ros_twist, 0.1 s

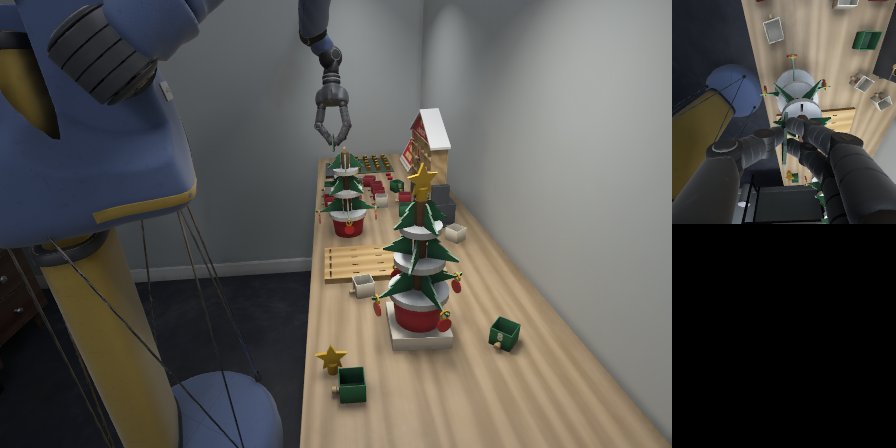R 632 116 327, -15 -31 -94, 86 -51 3, 0, tips 0 -10 177, 15 11 178, -15 10 178. Base. Camera 171 -1054 611, 32 84 -43, 92 -38 -6

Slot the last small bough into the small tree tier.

twist: {linear: {x: 0.110, y: -0.013, z: -0.052}, angular: {x: -0.09, y: -0.05, z: 0.57}}
gripper: {position: 0.000}
thumb: {thumb_x: 0.000, thumb_y: 0.000, thumb_z: 0.000}
index: {index_x: 0.000, index_y: 0.000, index_z: 0.000}
middle: {middle_x: 0.000, middle_y: 0.000, middle_z: 0.000}
cmd_vel: {linear: {x: 0.000, y: 0.000}, angular: {z: 0.00}}
